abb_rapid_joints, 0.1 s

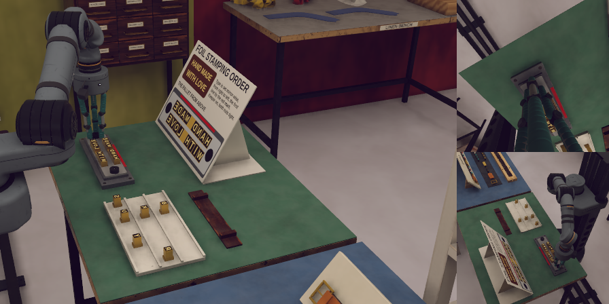R joints 0 -67 57 62 -21 73 -58, 403 441 33, 0 -1 -100, 97 26 0, 24. Torso joints 737. Base. Camera 80 -1230 853, 37 81 -47, 92 -40 2
MoveAbsJ [0.0,-67.3,57.2,61.6,-20.5,72.7,-57.7], vmax, fine, tool0;
g_MoveTo 23.5;
Set_torso [736.9];
Set_base [0.0,0.0,0.0];

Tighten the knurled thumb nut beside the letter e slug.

MoveAbsJ [2.6,-70.4,58.2,59.3,-20.9,73.9,-28.4], vmax, fine, tool0;
g_MoveTo 16.7;
Set_torso [736.1];
Set_base [0.0,0.2,0.0];
